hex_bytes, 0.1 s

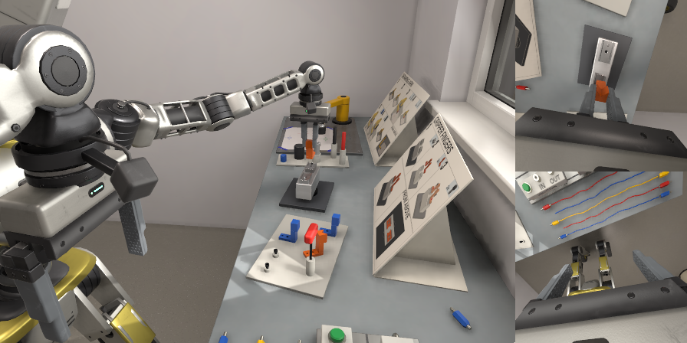R -168 249 280, 0 100 0, -30 0 -95, 110. L 141 403 1026, 0 100 0, -94 0 33, 19. Base. Camera 577, -2 43 90, 100 4 0

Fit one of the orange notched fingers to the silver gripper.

800800800800800800000800800800800800800FF5800800800
